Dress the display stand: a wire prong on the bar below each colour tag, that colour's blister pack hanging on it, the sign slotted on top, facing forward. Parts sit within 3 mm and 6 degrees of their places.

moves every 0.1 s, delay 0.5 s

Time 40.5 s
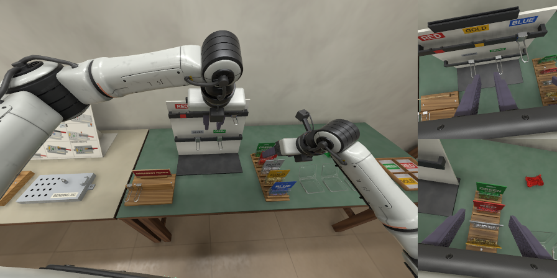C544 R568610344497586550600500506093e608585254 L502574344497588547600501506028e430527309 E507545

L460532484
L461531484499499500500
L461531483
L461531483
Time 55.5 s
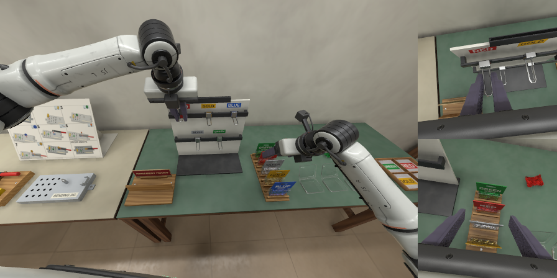C544 R568611344497587550600500506093e608585254 L474574356497591542600500506017e406527303 E507545

L500504502500500501500
L500509505
L500512504
L500511501
L500511500
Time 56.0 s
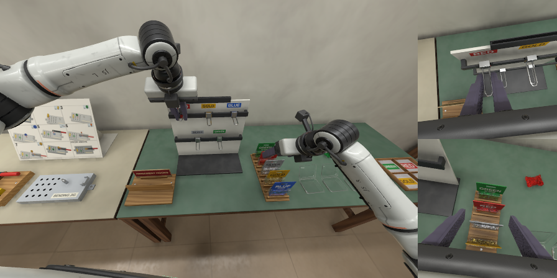C544 R568610344497586550600500506093e608585254 L474574356497590543600500506017e406527303 E507545

L500511500
L500507500
hold
hold
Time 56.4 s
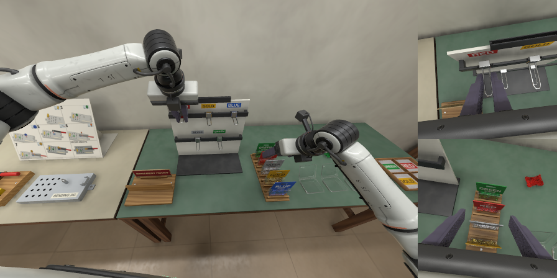C544 R568610343497587550600500506093e608585254 L474578358497591542600501506017e407528303 E507545

L500500500500500500511
hold
hold
hold
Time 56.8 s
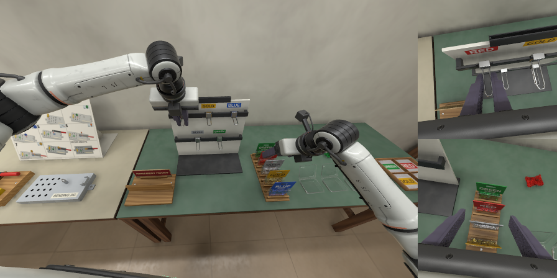C544 R568610343497587550600500506093e608585254 L474581358497590543600501506017e406531303 E507545

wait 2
R500508500
R500517499
R501525499
R501527499
R501524499
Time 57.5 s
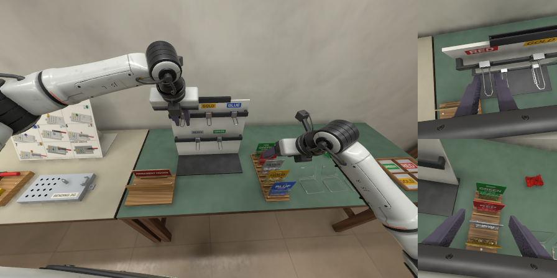C544 R568610344497586550600500506093e608585254 L474581358497590543600501506028e406531303 E507545

R501518499
R500510499
R500503500
hold
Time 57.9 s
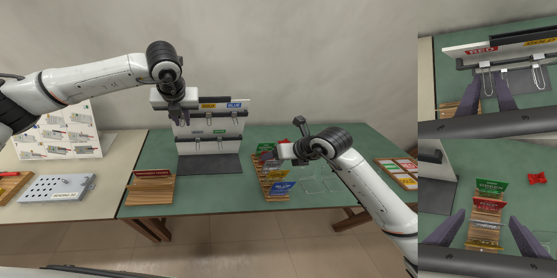C544 R568615343497587550600500506093e608587251 L474581358497590543600501506028e406531303 E507545

hold
R500499500500500500485
hold
R500500500
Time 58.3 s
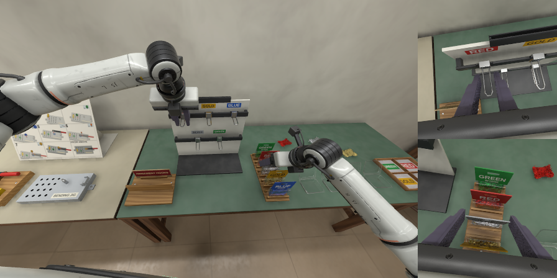C544 R569625343497587550600500506093e607589248 L474581358497590543600501506028e406531303 E507545

hold
hold
hold
R500492500 L500493494500500500494
R499484500 L500486488500501500500
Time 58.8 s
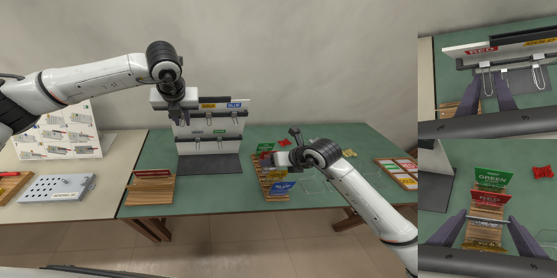C544 R569625343497587550600500506080e607589248 L474581358497590543600501506028e406531303 E507545

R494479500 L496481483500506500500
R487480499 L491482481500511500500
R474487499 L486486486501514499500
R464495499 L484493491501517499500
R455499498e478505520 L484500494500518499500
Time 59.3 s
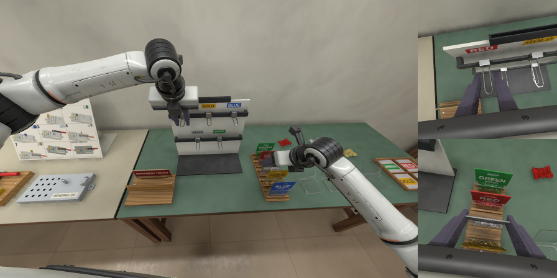C544 R568623343497587550600500506080e607589248 L474579356497590543600501506028e406530303 E507545

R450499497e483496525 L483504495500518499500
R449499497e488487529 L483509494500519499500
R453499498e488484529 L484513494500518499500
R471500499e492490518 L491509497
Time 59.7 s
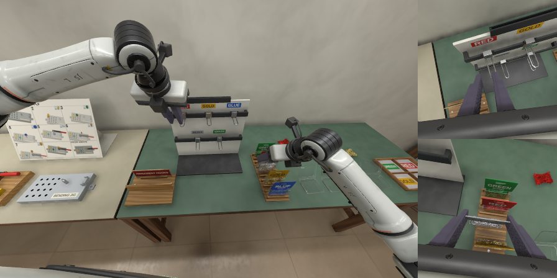C544 R560616343497587550600500506080e605588253 L469572350505590544599500489022e398528298 E507545

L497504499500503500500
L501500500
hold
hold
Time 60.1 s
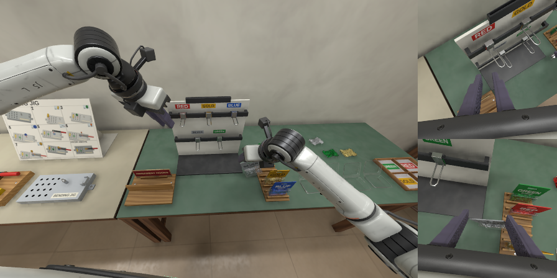C544 R539615341498586550600500506078e597586264 L462575347518589541592499462022e385531289 E507545

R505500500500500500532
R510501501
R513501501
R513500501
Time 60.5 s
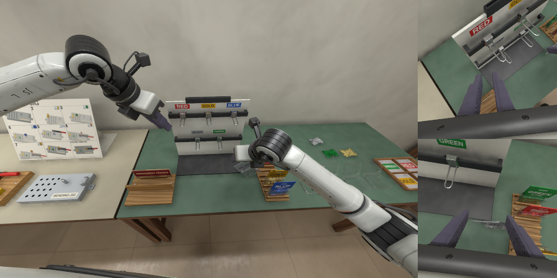C544 R534615341497587550600500506078e595584269 L461576346521589540590499456022e382533285 E507545

R513500500
R512501500
R513501501
R513501501
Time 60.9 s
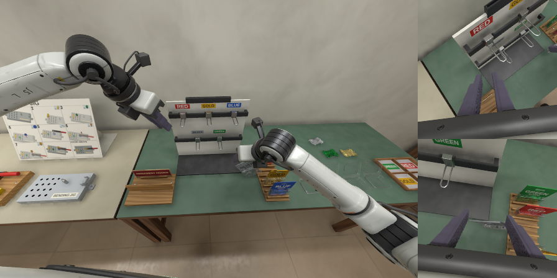C544 R537616341497587550600500506078e596583268 L461576346521589540590499456022e382533285 E507545

R512501500
R510500500
R506500501
hold
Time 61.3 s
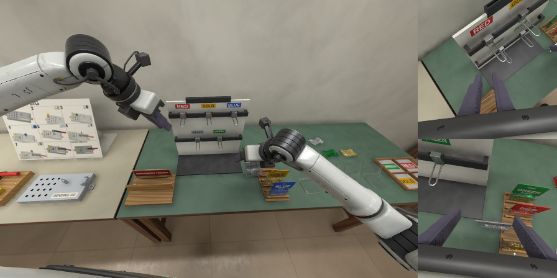C544 R543616342497587550600500506110e601583265 L461576346521589540590499456022e382533285 E507545

hold
hold
R501506500500500497490
R502512500500500494500
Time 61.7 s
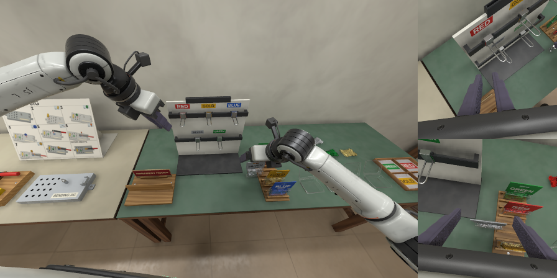C544 R548616342497586550600500506110e604582263 L461576346521589540590499456022e382533285 E507545

R502516500501500493500
R502516500501501492500
R503515499501501493500
R502512499501500494500
R501507499
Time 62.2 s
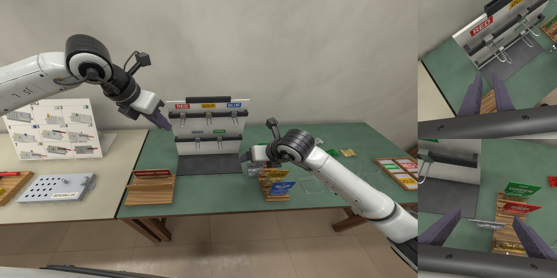C544 R548617342499587550600498506110e604582263 L461576346521589540590499456022e382533285 E507545

hold
hold
R500501500499500500478
hold
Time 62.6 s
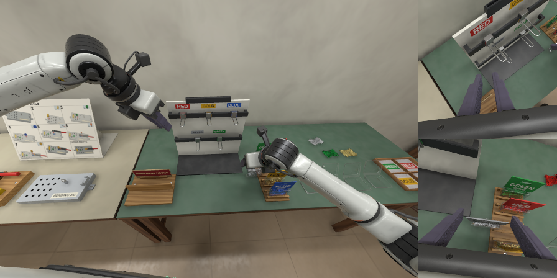C544 R549623342507586551599488505100e601584263 L461576346521589540590499456022e382533285 E507545

hold
hold
hold
hold
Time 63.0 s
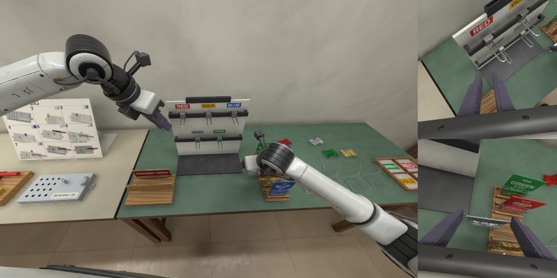C544 R549626342511585551599484505100e601584263 L461576346521589540590499456022e382533285 E507545

R500491500e504492505 L496507498500505500500
R499482500e506485510 L491514497501509499500
R494479500e504482515 L487520495501513499500
R486481499e498482518 L485524494501516499500
R474488499e490482524 L485526494500517499500
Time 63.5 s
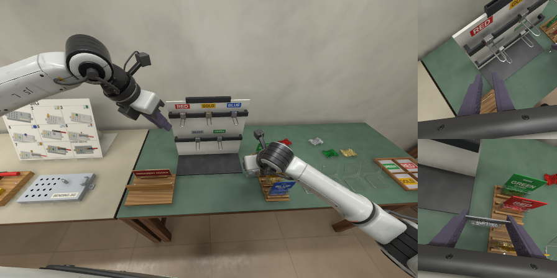C544 R549626342511585551599484505080e601584263 L461576346521589540590499456022e382533285 E507545

R461495499e481480530 L484526494500517499500
R454499498e474478533 L483526493501518499500
R450499497e468480531 L483526493501518499500
R448498497500500502500e465482527 L484526493501517499500
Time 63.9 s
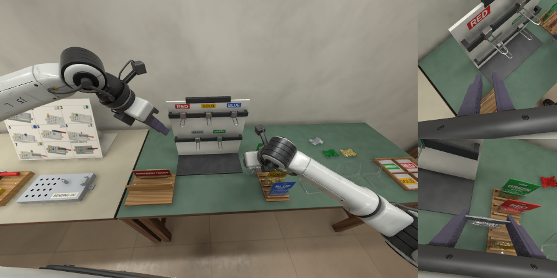C544 R548620342511585551599484505080e602579267 L457582345526589538584499446022e377535280 E507545

R447498498500500504500e464486522 L484526494501517499500
R447497498499499506500e464494516 L483526493501517499500
R447496498499499507500 L483526493501517499500
R448495499500499507500 L483525493501518499500
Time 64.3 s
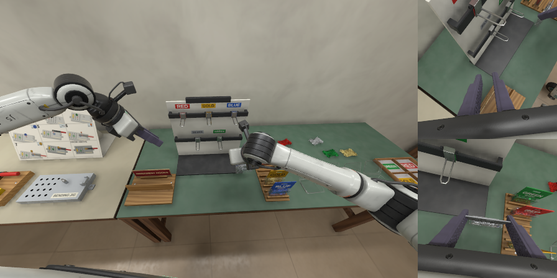C544 R536617341511585551599484505080e595570279 L451592343535588532570498428022e371539270 E507545

R452496501500499507500 L483525493501518500500
R463498508500500506500 L483526493501517500500
R475499515500500504500 L484525493501517499500
R487500518 L486521494501514499500
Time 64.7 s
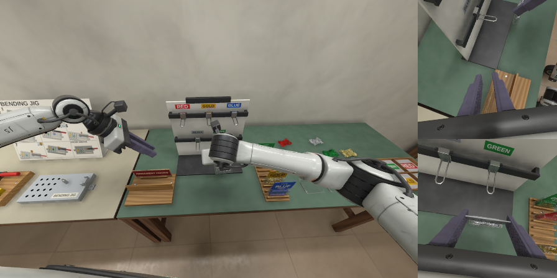C544 R510616340507586550599489505080e579565289 L443605339545587521546498411022e369541265 E507545

R496501517 L490515496501510500500
R499501510 L495507498
R500500503 L499502499500502501500
hold
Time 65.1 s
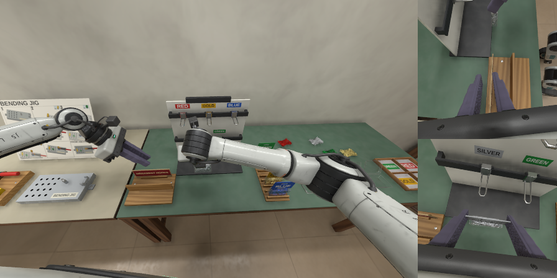C544 R490614341499587550600498506080e564565291 L436616336550586510522499402022e369543264 E507545

L500500500500500500500
hold
Le501494502
R500504505
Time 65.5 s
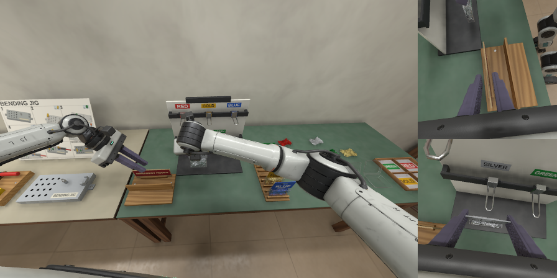C544 R487615347498587550600500506080e560564292 L431622334552585503506500400022e369545265 E507545

R500508510500500501500
R500507513
R499502516
R498500517
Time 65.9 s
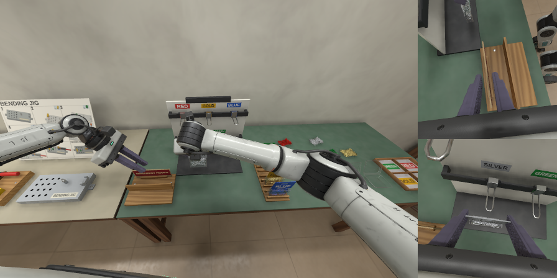C544 R487615347497587550600500506080e560564292 L431622334552586503506500400022e369545265 E507545

R499501516
R500502514
R500502511
R499501506
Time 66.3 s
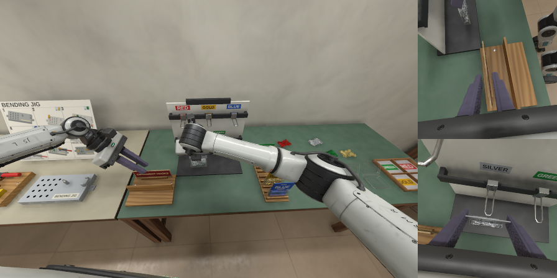C544 R487619351497587550600501506080e560565291 L431624334552586503506500400022e370545265 E507545

hold
hold
hold
R501500500500500500507
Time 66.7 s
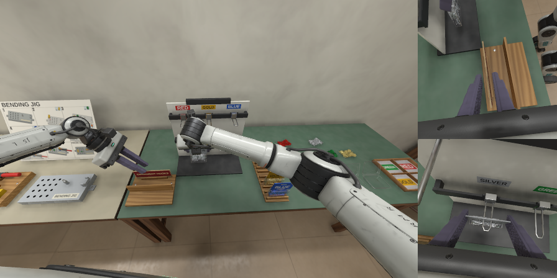C544 R486619358497587550600501506080e557564292 L431624334551586503506500400022e370545265 E507545

hold
hold
hold
hold
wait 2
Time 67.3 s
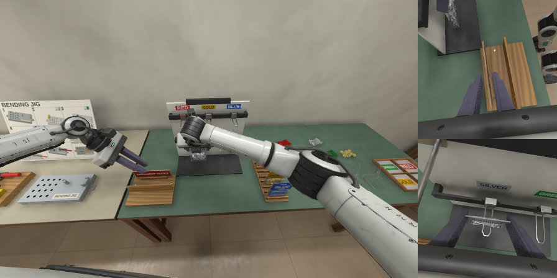C544 R486620359496587550600501506080e556563292 L431624334552586503506500400022e370545265 E507545

hold
hold
hold
hold
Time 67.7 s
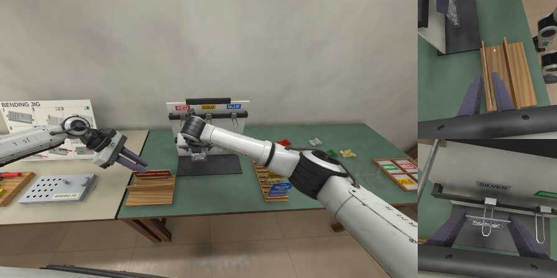C544 R486620359496587550600501506087e556563292 L431624334552586503506500400022e370545265 E507545

hold
R500495492500500500506
R501490483
R504485477
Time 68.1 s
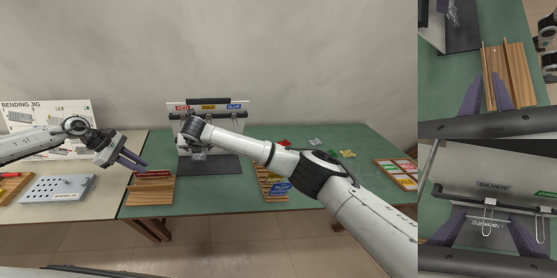C544 R486620359496587550600501506087e556563292 L431624334552586503506500400022e370545265 E507545

R509483475
R521485481
R534488490
R546490498
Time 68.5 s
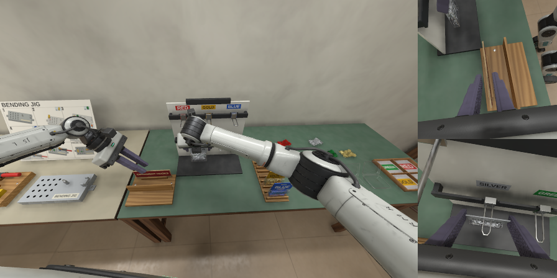C544 R486619358496587550600501506087e557563292 L431624334552586503506500400022e370545265 E507545

R552491502
R554493505500500499500
R554495507
R554498510
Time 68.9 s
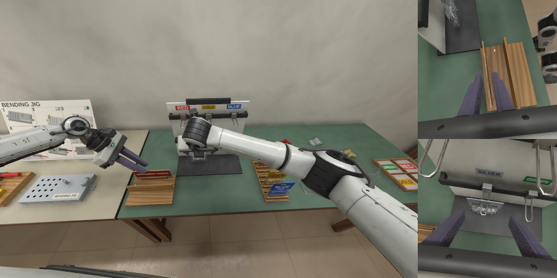C544 R491612348496586550600501506093e565563292 L431624334552586503506500400022e370545265 E507545

R554500512
R552503515
R551506517501501500500
R551508520
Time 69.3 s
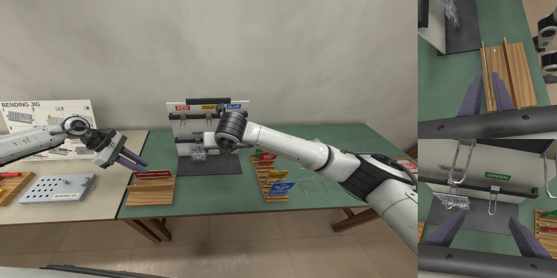C544 R512608349496586550600501506093e584562288 L431624334552586503506500400022e369545265 E507545

R550510521
R547510521
R542509519
R532506514
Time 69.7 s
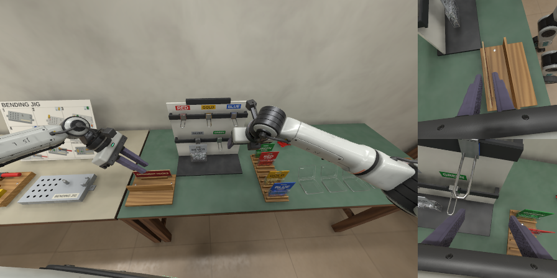C544 R535608354496586550600500506093e601560281 L431624334552586503506500400022e369545265 E507545

R521504509
R510502504
R503501502
hold
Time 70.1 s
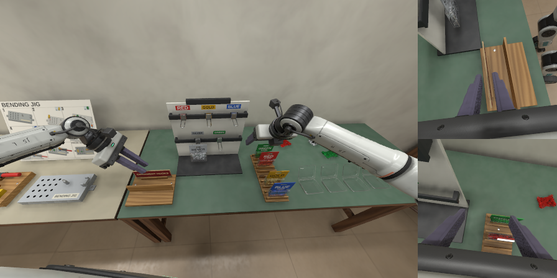C544 R557612363497586551600500506093e610559274 L431624334552586503506500400022e369545265 E507545

hold
R500507499
R500514500
R500521500
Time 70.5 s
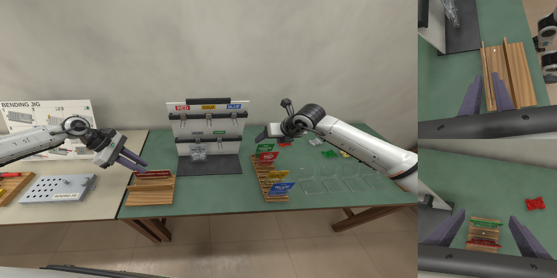C544 R567614368497586551600500506093e612559272 L431624334552586503506500400022e369545265 E507545

R499523500
R500521500
R500515500
R499508500
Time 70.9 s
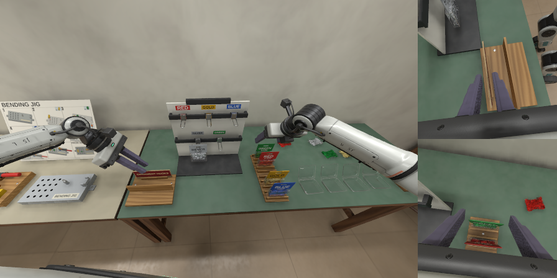C544 R567615368497586551600500506093e612559272 L431624334552586503506500400022e370545265 E507545

hold
hold
hold
R501500500500500500485
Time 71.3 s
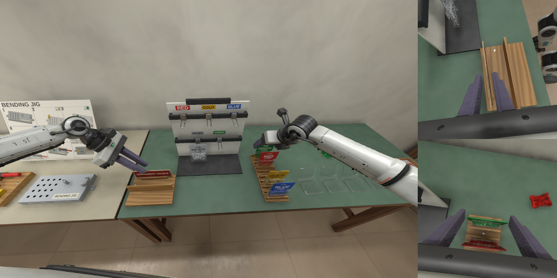C544 R567624368497586551600500505093e611563271 L431624334552586503506500400022e370545265 E507545

hold
hold
hold
hold
hold
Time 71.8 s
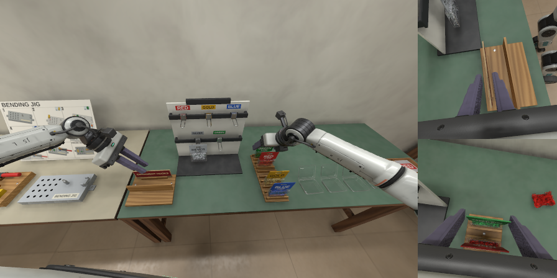C544 R567626368497586551600500506093e610564271 L431624334552586503506500400022e370545265 E507545

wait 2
R500491500
R500481500
R499470500
R499464500
R500460500
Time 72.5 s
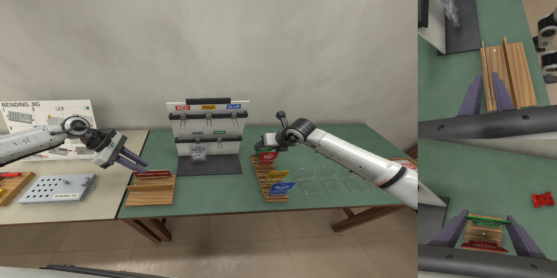C544 R567626368497586551600500506080e610564271 L431624334552586503506500400022e370545265 E507545

R500460500
R499461499e503480505
R496462496e503481504
R490468488
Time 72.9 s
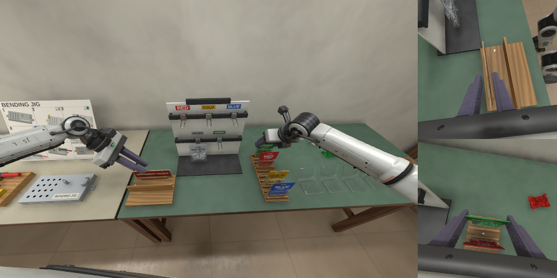C544 R567619368497586551600500506080e611561271 L431624334552586503506500400022e369545265 E507545

R481475480
R471487473
R463498469
R459511472
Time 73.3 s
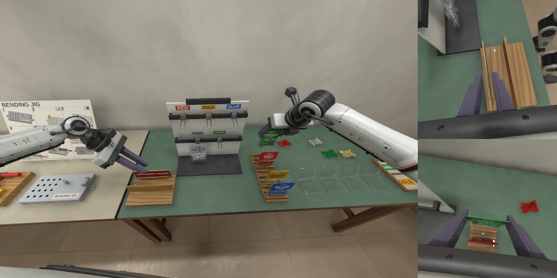C544 R567602368497586551600500506080e613554273 L431624334552586503506500400022e369545265 E507545

R457519479
R456524483
R455526485
R456527486
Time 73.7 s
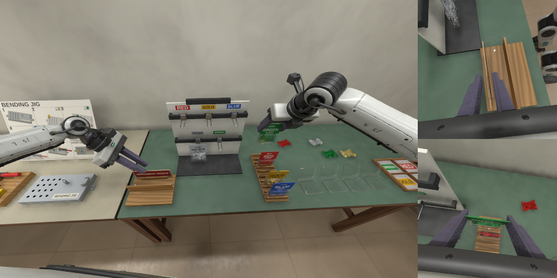C544 R559591360497586552600500506080e613550274 L431624334552586503506500400022e369545265 E507545

R456527486500499500500
R458525487
R462523490
R470519500
